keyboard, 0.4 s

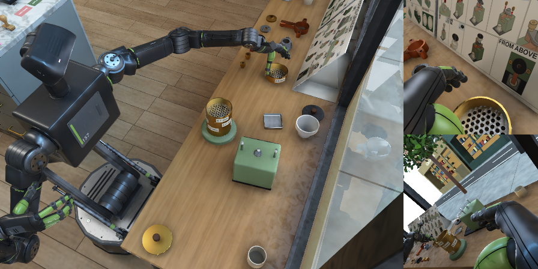R -448 795 377, 40 13 91, 92 -7 -40, 96, tips 15 -12 123, 21 106 124, 4 106 125, -13 107 122, -28 104 102. L 294 1019 1073, 29 93 -22, -73 6 -69, 96, tips 16 21 118, 21 -114 119, 3 -115 120, -13 -114 117, -28 -112 96. Base. Camera 1085, -4 82 57, 100 5 0

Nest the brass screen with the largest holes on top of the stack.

L> d1 f33 j1
